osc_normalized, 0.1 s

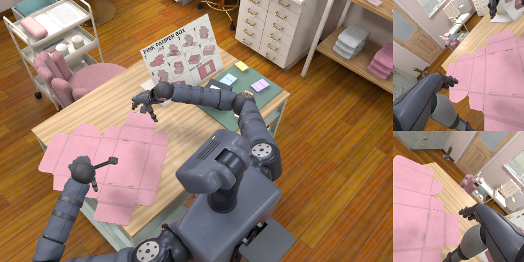R 634 -183 1019, -1 0 -100, 98 18 -1, 96, tips 15 -12 123, 21 106 124, 4 106 125, -13 107 122, -28 104 102. L 534 159 1032, -1 0 -100, -96 28 1, 96, tips 15 12 123, 21 -106 124, 4 -106 125, -13 -107 122, -28 -104 102. Base. Camera -186 365 2233, 40 -43 -81, -70 -71 3

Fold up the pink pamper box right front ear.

[0.093, -0.002, -0.108, -0.002, -0.005, 0.025, -1.00, 0.000, 0.000, 0.000, 0.000, 0.000, 0.000, 0.000, 0.000, 0.000, 0.000, 0.000, 0.000, 0.000, 0.000, 0.000, 0.044, -0.040, -0.122, 0.000, 0.005, -0.038, -1.00, 0.000, 0.000, 0.000, 0.000, 0.000, 0.000, 0.000, 0.000, 0.000, 0.000, 0.000, 0.000, 0.000, 0.000, 0.000, 0.000, 0.000, 0.000]
